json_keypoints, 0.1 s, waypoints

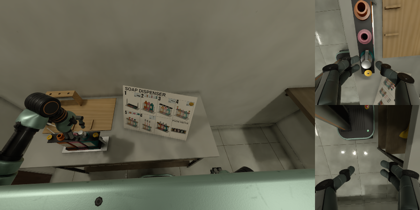R 129 -303 853, 0 0 -100, 100 0 0, 60, tips 0 -39 145, 12 38 146, -12 38 146. L 372 369 1005, -1 0 -100, 99 -14 -1, 36, tips 0 27 145, 12 -26 146, -12 -26 147. Base. Camera 122 -3 1580, 56 -3 -83, -5 -100 0
{"right": {"points": [128.9, -302.4, 973.0, 89.4, -302.7, 852.9, 169.0, -302.7, 853.1], "thumb": [0.0, -38.7, 145.4], "index": [11.5, 37.9, 146.4], "middle": [-11.5, 37.9, 146.4]}, "left": {"points": [372.8, 369.4, 1125.0, 399.7, 365.2, 1004.9, 344.2, 372.9, 1005.2], "thumb": [0.0, 27.3, 145.2], "index": [11.5, -25.9, 146.5], "middle": [-11.5, -25.6, 146.9]}, "base": [0.0, 0.0, 0.000]}

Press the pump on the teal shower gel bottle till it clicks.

{"right": {"points": [129.3, -302.4, 973.0, 89.4, -302.9, 852.9, 169.5, -302.5, 853.1], "thumb": [0.0, -39.0, 145.4], "index": [11.5, 39.0, 146.6], "middle": [-11.5, 39.0, 146.6]}, "left": {"points": [372.5, 369.5, 1126.1, 393.8, 366.1, 1005.9, 349.7, 372.2, 1006.2], "thumb": [0.0, 21.9, 145.2], "index": [11.5, -19.2, 146.4], "middle": [-11.5, -17.6, 146.9]}, "base": [-0.2, 0.2, 0.000]}
